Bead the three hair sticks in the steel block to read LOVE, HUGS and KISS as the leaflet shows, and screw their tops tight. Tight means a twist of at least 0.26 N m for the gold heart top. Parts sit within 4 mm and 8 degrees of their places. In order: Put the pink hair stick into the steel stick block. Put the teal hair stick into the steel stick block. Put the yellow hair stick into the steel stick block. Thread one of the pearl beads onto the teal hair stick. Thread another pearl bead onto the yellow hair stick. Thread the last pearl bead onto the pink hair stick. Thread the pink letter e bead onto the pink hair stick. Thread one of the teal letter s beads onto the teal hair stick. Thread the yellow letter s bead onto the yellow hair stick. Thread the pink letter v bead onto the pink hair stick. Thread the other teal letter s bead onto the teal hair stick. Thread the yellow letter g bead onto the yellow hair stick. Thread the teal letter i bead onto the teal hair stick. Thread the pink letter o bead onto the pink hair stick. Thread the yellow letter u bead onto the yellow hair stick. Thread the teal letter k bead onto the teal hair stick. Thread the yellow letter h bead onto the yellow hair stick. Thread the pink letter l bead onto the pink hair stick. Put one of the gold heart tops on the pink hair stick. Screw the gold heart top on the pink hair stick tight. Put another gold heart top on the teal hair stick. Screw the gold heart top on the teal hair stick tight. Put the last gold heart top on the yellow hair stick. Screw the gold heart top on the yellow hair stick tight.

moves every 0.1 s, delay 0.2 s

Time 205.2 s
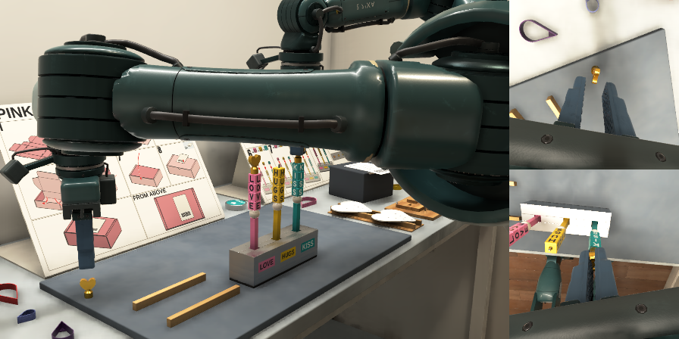C513 R519542474499600501546500589005e585479509 L441576435499600501474499596021e468511365

R500501499499554499500
R500501499499553500500
R500501499499544500500
R500501500499533500514
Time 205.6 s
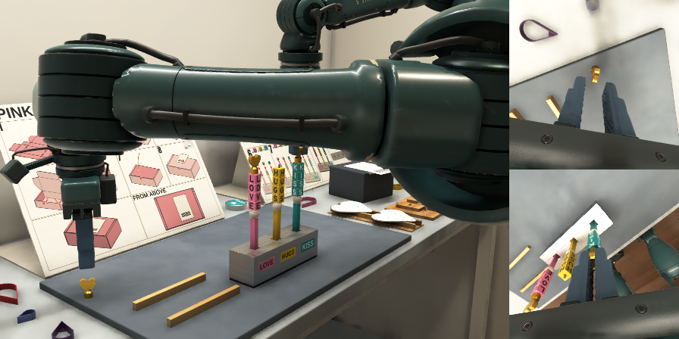C513 R519542474500600500596500526005e585473505 L441576435499600501474499596021e468511365

R500501500499518500510
R500500500500506500500
hold
R500500500500496500514
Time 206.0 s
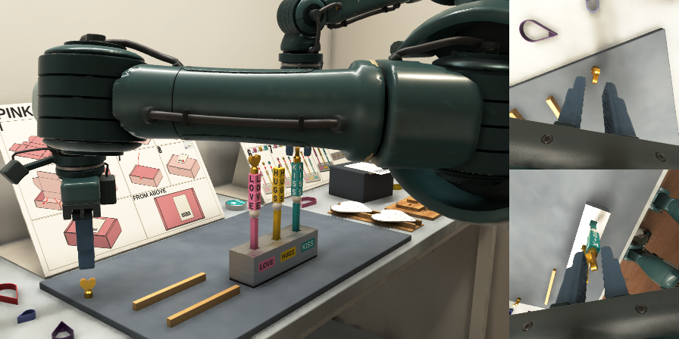C513 R519543474500600500599500485015e585470503 L441576435499600501474499596021e468511365

R500500500500476500500
R500500500500456500500
R499500500500448500500
R499500500500446500500e499512507
